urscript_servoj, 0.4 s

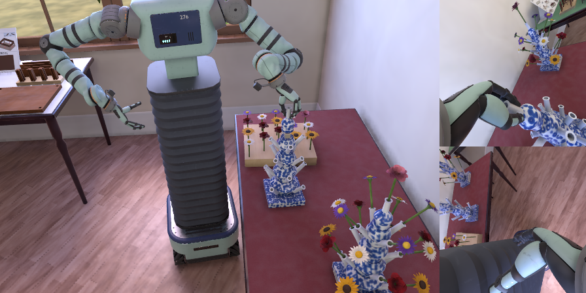R joints -28 75 -30 129 -95 39 -133, 123 -203 1000, -33 92 -22, 54 -1 -84, 81, tips 13 -10 103, 18 89 104, 3 90 105. L joints 20 48 -18 119 77 -146 140, 418 356 1100, 0 0 -100, -58 -81 0, 9, tips 13 -27 104, 20 -50 105, 5 -48 105. Torso joints 441. Base. Camera 1449 -1 1781, -79 8 -60, 14 99 -6
servoj([-0.4898, 1.3049, -0.5193, 2.2588, -1.6619, 0.6741, -2.3281]) # right
rq_move(0) # right
set_thumb([0.013, -0.010, 0.103]) # right
set_index([0.018, 0.089, 0.104]) # right
set_middle([0.003, 0.090, 0.105]) # right
servoj([0.3568, 0.8376, -0.3137, 2.0825, 1.3378, -2.5529, 2.4438]) # left
rq_move(225) # left
set_thumb([0.013, -0.027, 0.104]) # left
set_index([0.020, -0.050, 0.105]) # left
set_middle([0.005, -0.048, 0.105]) # left
set_torso([0.441])
set_base([0.000, 0.000, 0.0000])

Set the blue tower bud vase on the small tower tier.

servoj([0.3454, 0.8298, -0.3207, 2.0677, 1.3022, -2.5212, 2.4399]) # left
rq_move(255) # left
set_thumb([0.013, -0.034, 0.102]) # left
set_index([0.019, -0.048, 0.105]) # left
set_middle([0.005, -0.044, 0.102]) # left
set_base([0.000, 0.000, 0.0001])
